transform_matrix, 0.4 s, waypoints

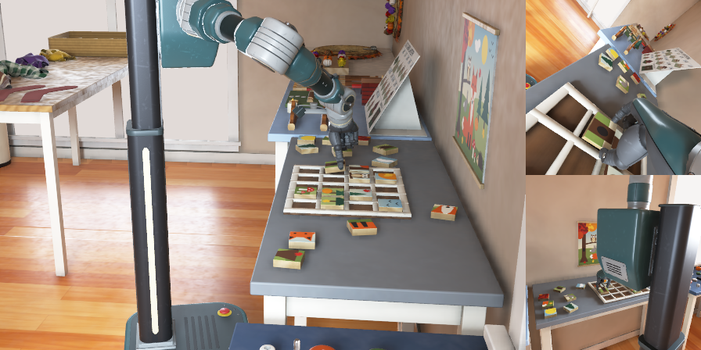R 424 -183 41, 15 -4 -99, 26 97 0, 33, tips 16 14 125, 15 78 125, 6 45 62, -10 43 55, -22 42 50. Base. Camera -55 -1941 589, 14 94 -31, 99 -15 0
matrix: -0.954 0.260 0.146 0.424 0.257 0.966 -0.039 -0.183 -0.151 0.000 -0.989 0.041; gripper: 0.033; thumb: 0.016 0.014 0.125; index: 0.015 0.078 0.125; middle: 0.006 0.045 0.062; ring: -0.010 0.043 0.055; little: -0.022 0.042 0.050
base: 0.000 0.000 0.000

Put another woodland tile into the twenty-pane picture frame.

matrix: -0.954 0.260 0.147 0.420 0.257 0.966 -0.039 -0.182 -0.152 0.000 -0.988 0.034; gripper: 0.018; thumb: 0.016 0.017 0.125; index: 0.015 0.075 0.125; ring: -0.010 0.043 0.056
